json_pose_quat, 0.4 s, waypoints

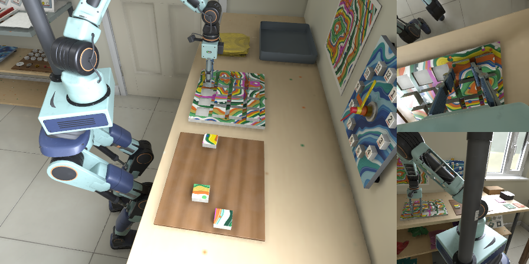R 496 132 42, -1 1 -100, 33 94 1, 47. Camera 270 -843 712, 13 70 -70, 98 -18 -1
{"arm": {"position": [0.496, 0.132, 0.042], "rotation": [0.004, -0.168, -0.986, -0.006], "gripper": 0.047}}

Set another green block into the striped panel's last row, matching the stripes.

{"arm": {"position": [0.496, 0.131, 0.040], "gripper": 0.062}}
